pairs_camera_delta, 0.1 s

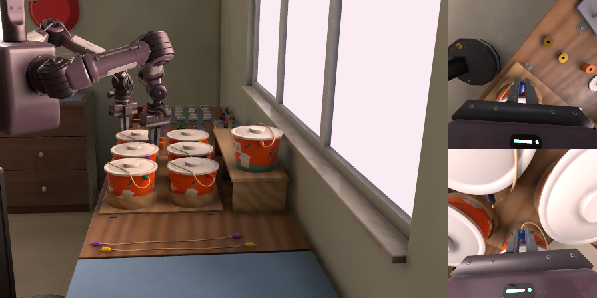R -271 -26 1947, -11 92 37, -75 17 -64, 12. L -417 -73 2106, -3 96 29, 74 -17 65, 12. Base. Camera 644, 2 -96 -28

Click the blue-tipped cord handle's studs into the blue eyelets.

R: position x=-3 y=-1 z=+1 grip=-4 | L: position x=+1 y=+0 z=-1 grip=-4 | base forward=+0 left=+0 turn_left=+0.0
